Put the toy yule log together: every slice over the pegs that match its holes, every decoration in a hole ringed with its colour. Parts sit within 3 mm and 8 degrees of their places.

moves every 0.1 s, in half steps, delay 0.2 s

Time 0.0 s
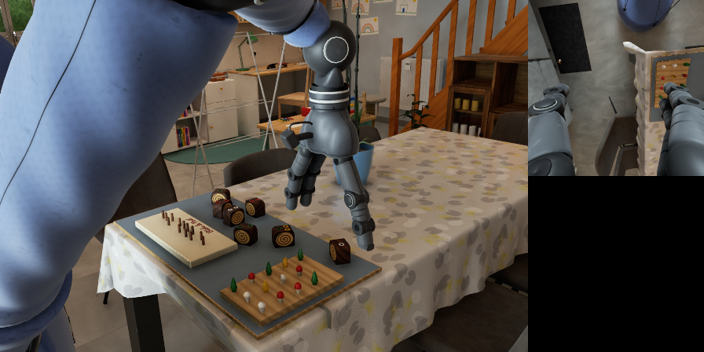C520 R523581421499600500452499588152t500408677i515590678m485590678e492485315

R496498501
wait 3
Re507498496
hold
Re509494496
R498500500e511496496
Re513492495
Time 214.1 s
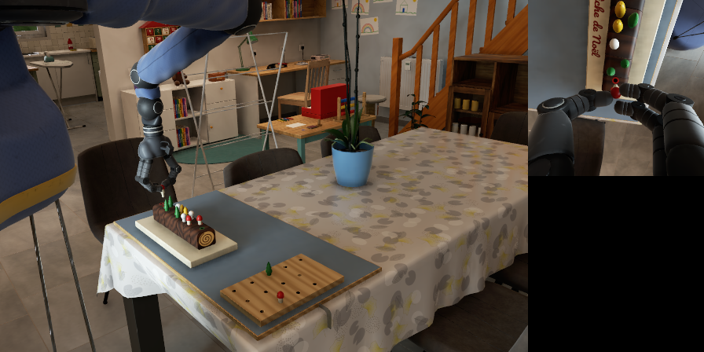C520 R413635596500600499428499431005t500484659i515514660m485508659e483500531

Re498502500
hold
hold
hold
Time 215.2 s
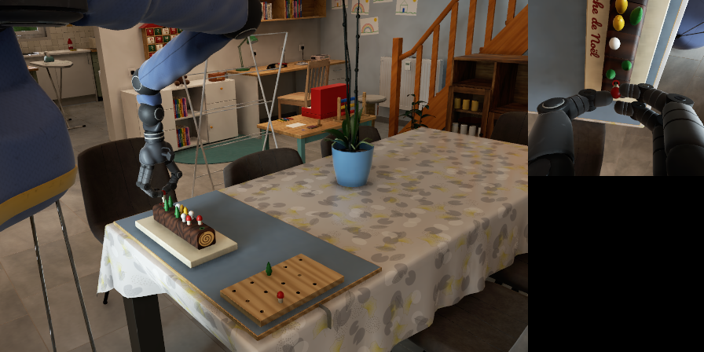C520 R414637595500600500428500431005t500484659i515514660m485508659e484500531

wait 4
R498504500
R500512500
R500512500
R498508500
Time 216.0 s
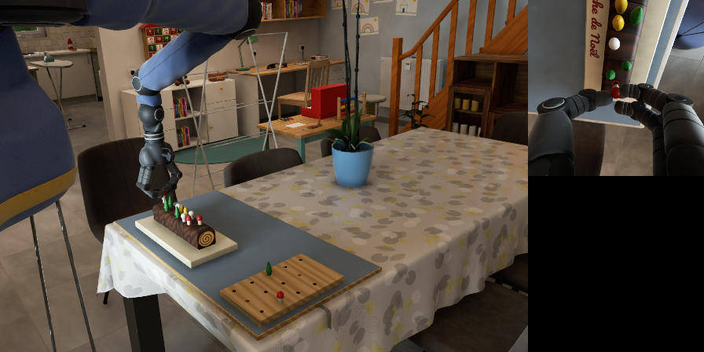C520 R414638596500600500428500431005t500484659i515514660m485508659e483501531

R496506499
R495508497
R497508497
R498510498
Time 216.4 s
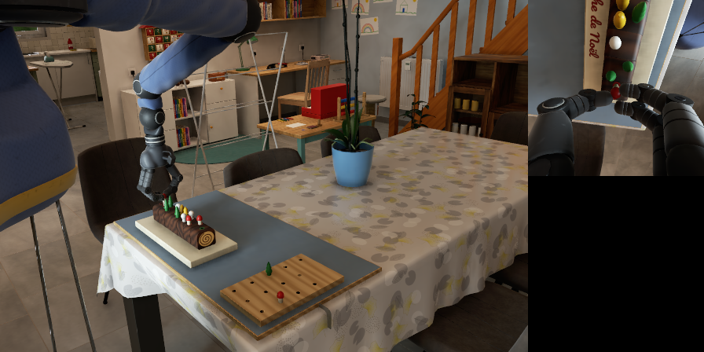C520 R414640596500600500428500431005t500484659i515514660m485508659e483502531

R498510498
R498508498
R500504498
hold
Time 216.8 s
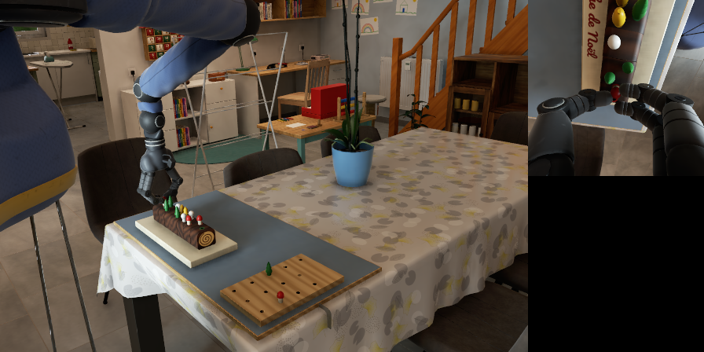C520 R414643595500600500428500431005t500484659i515514660m485508659e482504531

R498498498
hold
Ri500497499
Rt500501500i500499500
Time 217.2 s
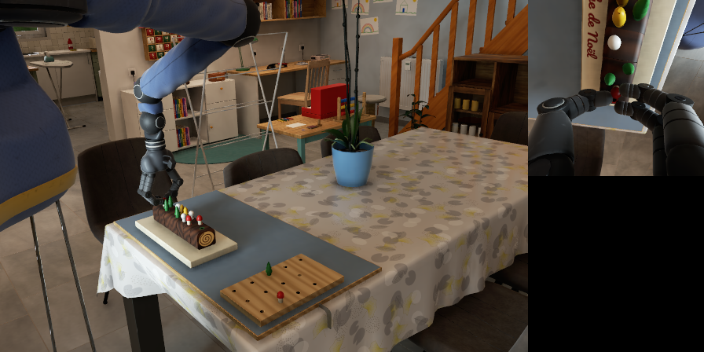C520 R414643595500600500428500431005t500484659i515514660m485508659e482504531

R498500498t500499500i500501500m500501500
R498498498t500498500i500502500m500503500
Rt500496500i500503500m500504500
R498496500t500495500i500504500m500505500
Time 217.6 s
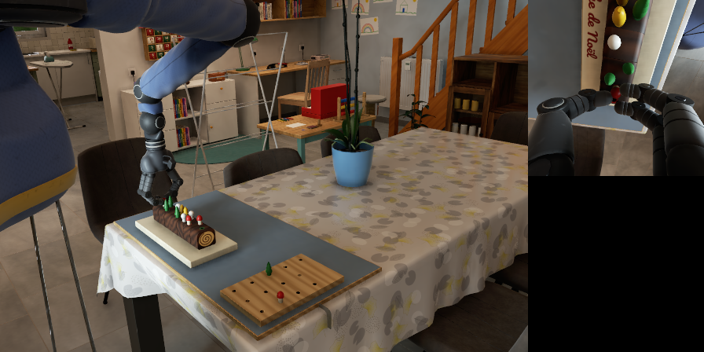C520 R414643595500600500428500431007t500483659i515515660m485509659e482504531

R498490500t500494499i500507499m500511500
R498470498i500505500m500510501
R499444496t500498500i500503500
R503410493e522442495
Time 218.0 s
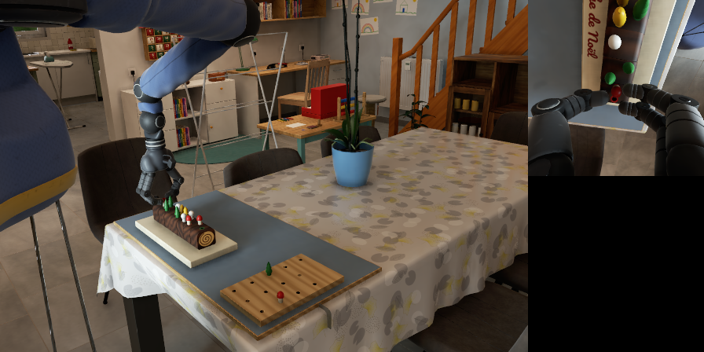C520 R414641596500600500428500431021t500476659i515521660m485519659e483503531

R511388483t500501500
R531390463
R553410440
R575442419
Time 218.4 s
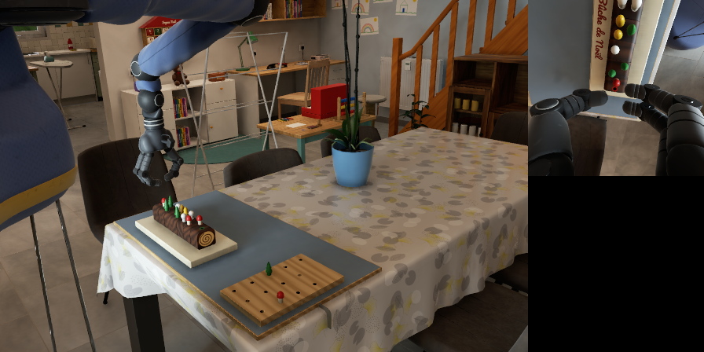C520 R417621592500600501428501431023t500476659i515522660m485522660e491489528

R584476406498502500500
R588504402e596492431
R586520404
R582532407
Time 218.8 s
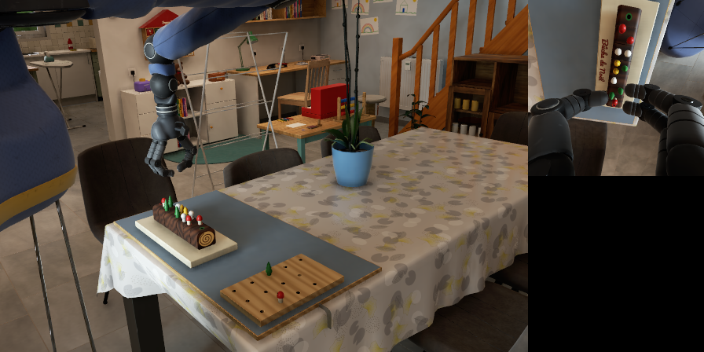C520 R434614574500600501427501431023t500477659i515522660m485522660e512484515

R584540405
R582542407498502500500e574522423
R582544407e572522417
R581542409e570520414
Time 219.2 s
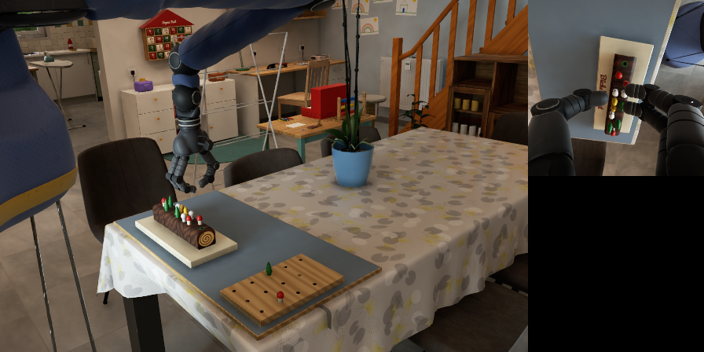C520 R452622555500600501427500432023t500477659i515522660m485522660e529487499

R581544409500502500500e565524411
R581544407e562520407
R581544407e559522402
R583542409
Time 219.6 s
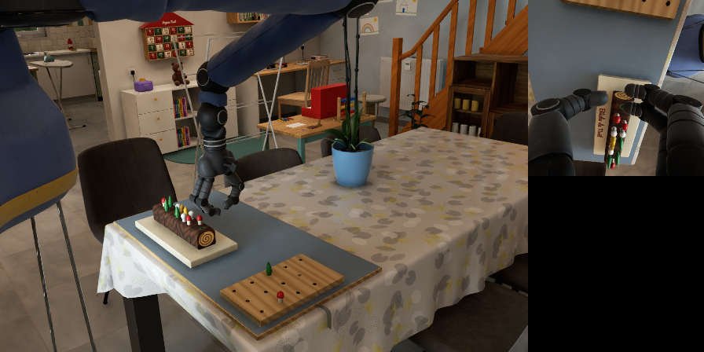C520 R469632536500600500426500433023t500477659i515522660m485522660e544491480

R581544409500502498500
R577544412
R571542420e539518404
R553540440500500500500e526516429
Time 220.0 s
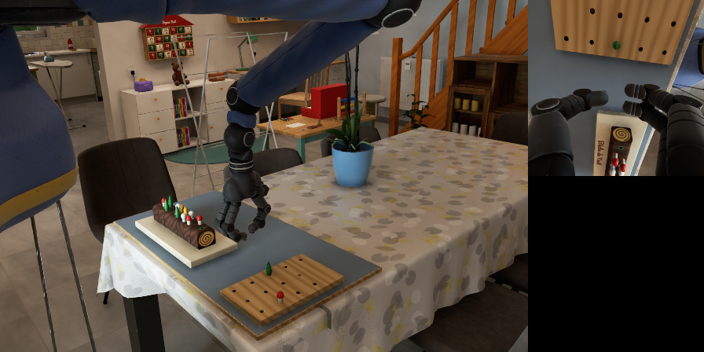C520 R487641518500600500426500433023t500477659i515522660m485522660e555495459

R529532465e514516458
R511518485e505510483
hold
R498498498
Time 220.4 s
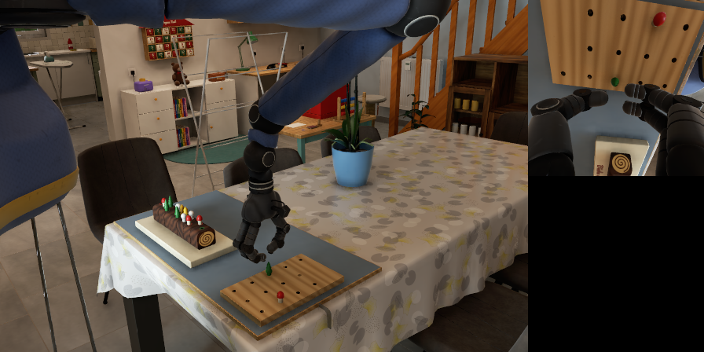C520 R495648509500600500426500433023t500477659i515522660m485522660e558498449

hold
hold
hold
hold
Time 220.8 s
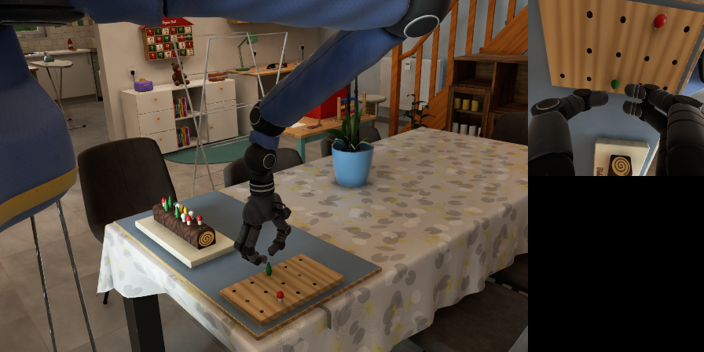C520 R495649509500600500426500433023t500477659i515522660m485522660e558498449

hold
hold
R498496500
hold
R498496500
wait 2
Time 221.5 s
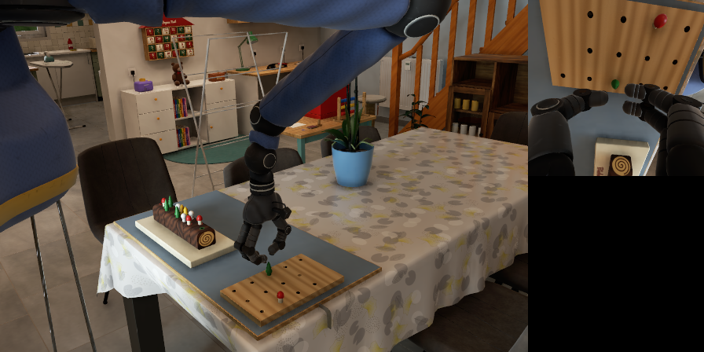C520 R495648509500600500426500433023t500477659i515522660m485522660e558498449

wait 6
R496516501
R498534500
R498540498
R498532498
R498524498
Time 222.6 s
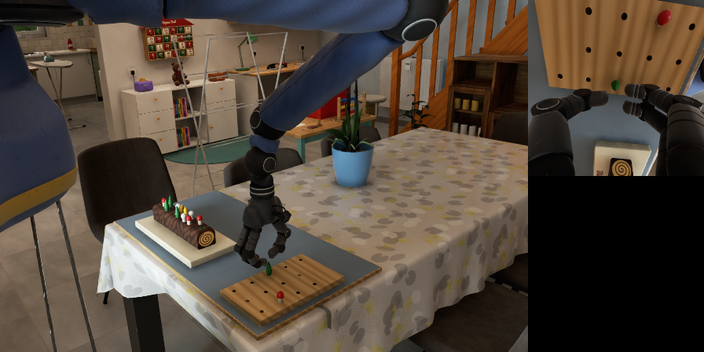C520 R495653509500600500426500433023t500477659i515522660m485522660e557501451

R498516498e500522492
R496508501e500520492
hold
hold
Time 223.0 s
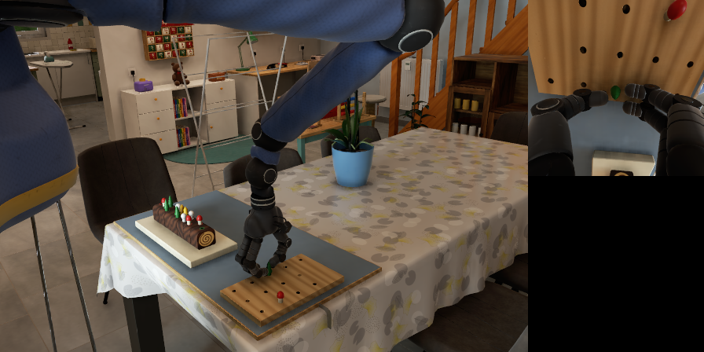C520 R495658509500600500426500433023t500477659i515522660m485522660e557505451

hold
Rt500505500i500495500m500495500
hold
Rt500505500i500495500m500495500
Rt500503500i500495500m500495500
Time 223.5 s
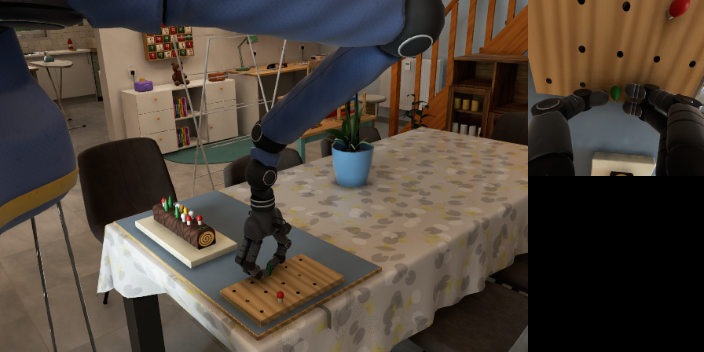C520 R495659509500600500426500433018t500479659i515520660m485520660e557506451

Rt500503500i500495500m500495500
Rt500503500i500495500m500495500
Rt500499500i500499500m500495500
Rm500495500
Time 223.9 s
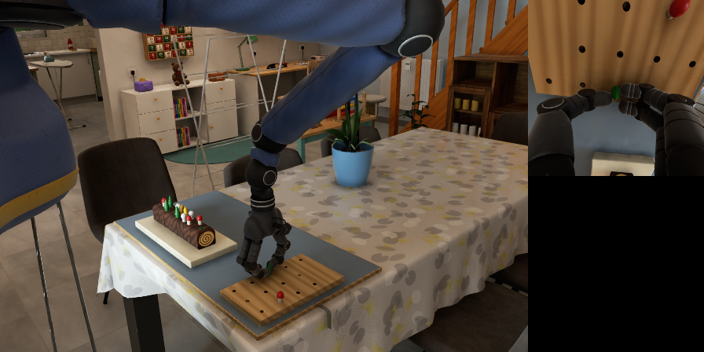C520 R495659509500600500426500433008t500483659i515514660m485513660e557506451

Rt500500499i500499499m500500499
Rt500503499i500497499m500500499
Rt500504498m500500499
Ri500497499
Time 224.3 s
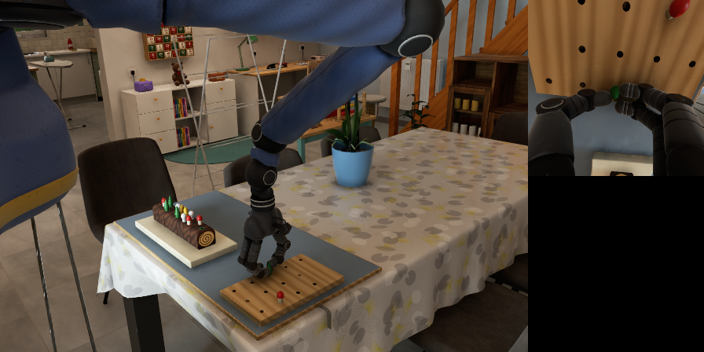C520 R495659509500600500426500433007t500483659i515513660m485510660e557506451

R498494498t500503499m500499500
R498486498
R498480498i500496498
R498478498m500499499
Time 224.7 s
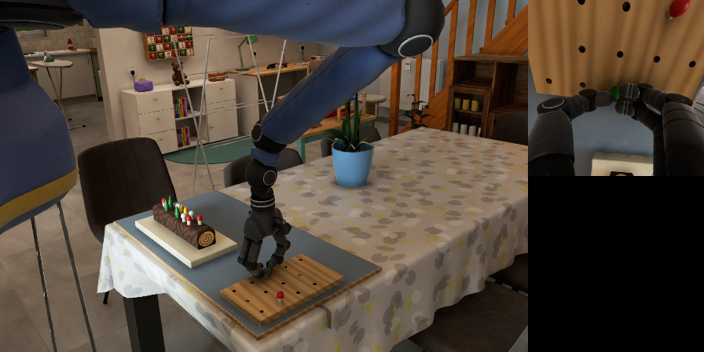C520 R495658509500600500426500433004t500485658i515513660m485509659e557505450

R494468501
R489446506500502500500
R474424524500506500500e501464512
R452414543500508500500e489458543
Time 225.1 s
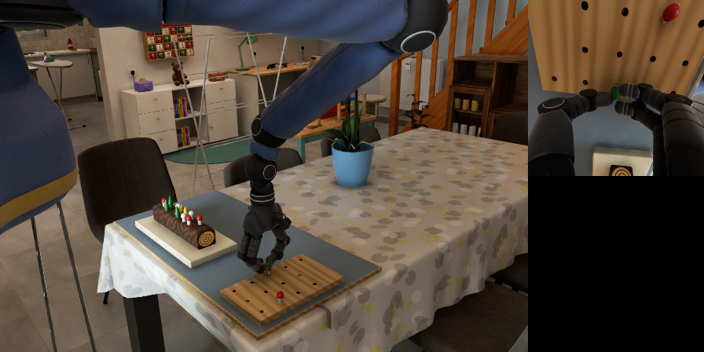C520 R494653510500600501425500433004t500485658i515513660m485509659e558502449

R431414562498508498500
R421422570498508498500
R418430575498510500500
R416434575500510500500e456472591
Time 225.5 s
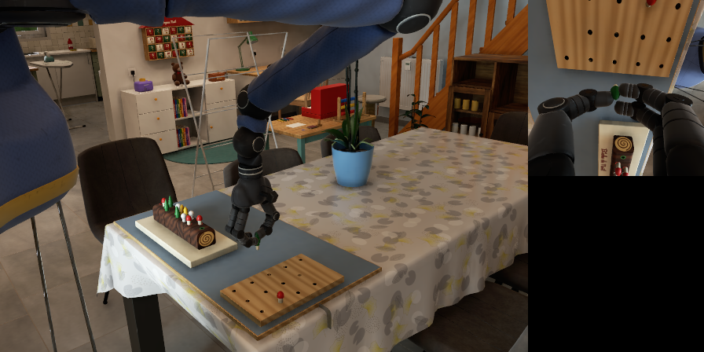C520 R484636519500600501422501437003t500485658i515513660m485509658e554494462

R416438575500510500500e452470592
R414440576500510500500e446476591
R414458576498510500500e443490588
R411488580500510500500e432504594
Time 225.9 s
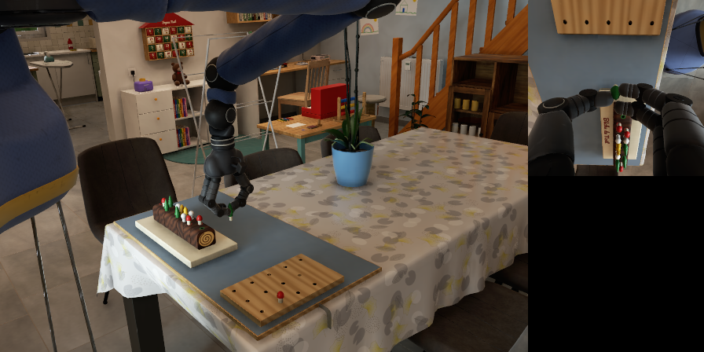C520 R467623535500600501418500443003t500485658i515513660m485509658e543488481

R424532567500508500500e435530581
R451574541500506500500
R477586517500504500500
R495572503
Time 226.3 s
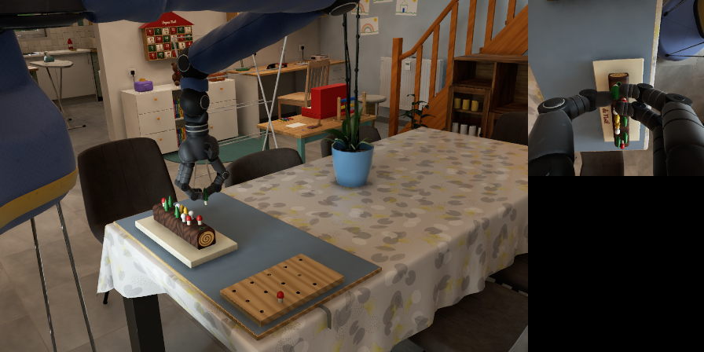C520 R451624550500600499414500449003t500485658i515513660m485509658e530493498

R498540500
R499516496
hold
R498498498502500500500
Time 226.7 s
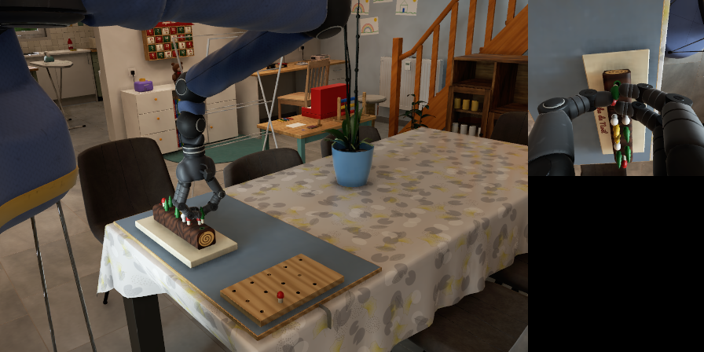C520 R450637551500600499413500450003t500485658i515513660m485509658e528500499

hold
hold
hold
hold
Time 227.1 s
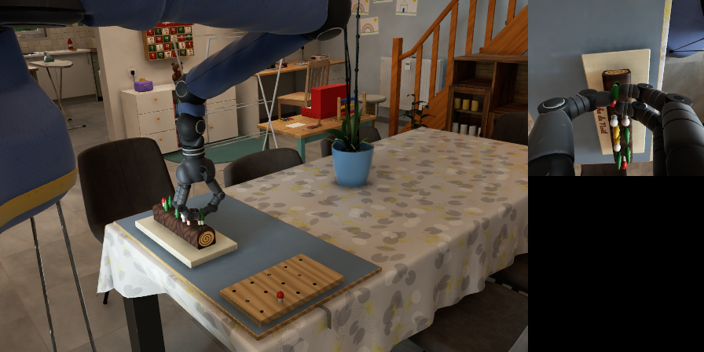C520 R450638551500600500413500450003t500485658i515513660m485509658e528501499

hold
hold
R497498497
hold
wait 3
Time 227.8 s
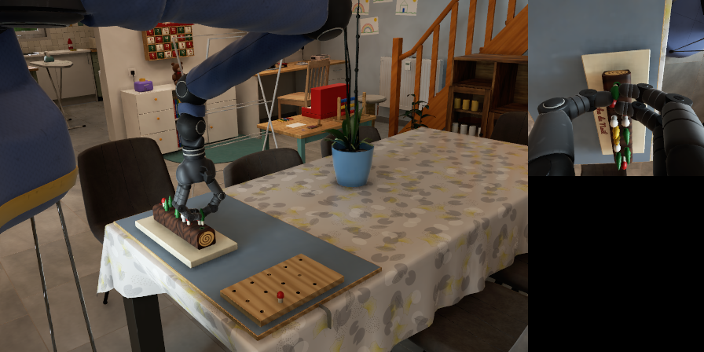C520 R450638551500600500413500450003t500485658i515513660m485509658e528501498

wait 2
R494500499
R492504500
R494506499
R496508499
R496506499
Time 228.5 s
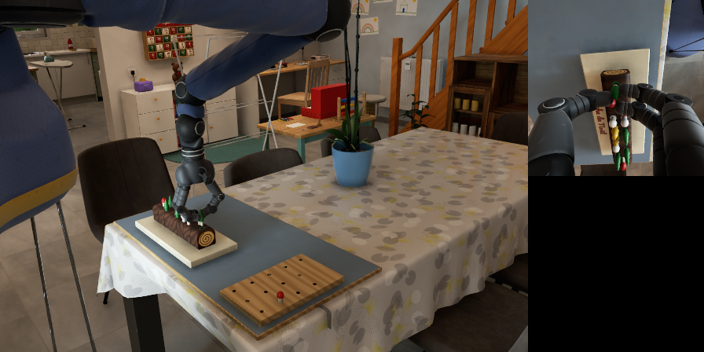C520 R449639551500600500413500450003t500485658i515513660m485509658e528502499

R496506501
R498506500
R500508500
R500508500
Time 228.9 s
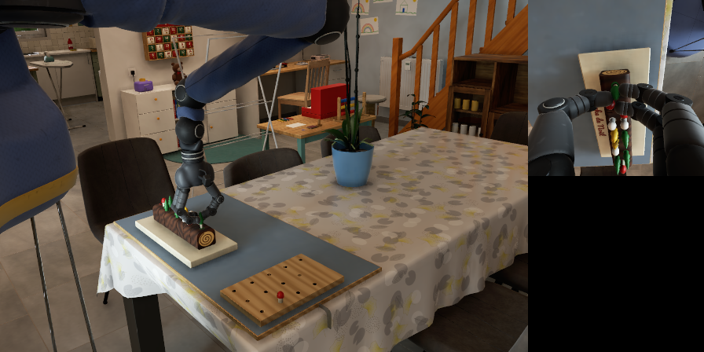C520 R449641551500600500413500450003t500485658i515513660m485509658e527503499

R498508498
R498508498
R498510498
hold
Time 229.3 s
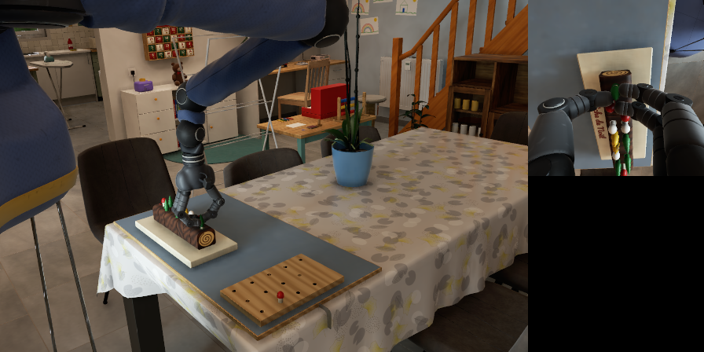C520 R449643551500600500413500450003t500485658i515513660m485509658e527504499

hold
hold
R498498498t500501500i500498499
R498500498t500499500i500499500
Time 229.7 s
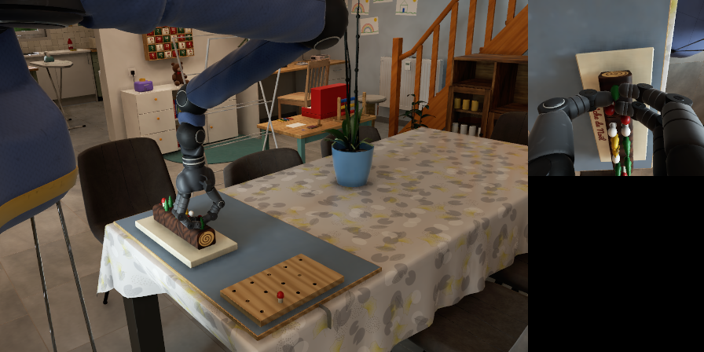C520 R449644551500600500413500450003t500485658i515513660m485509658e527505499

R498498498t500498500i500502500m500502500
Rt500497500i500503500m500503500
R498496500t500496500i500505500m500505500
R498490500t500492500i500508500m500510501e502492500
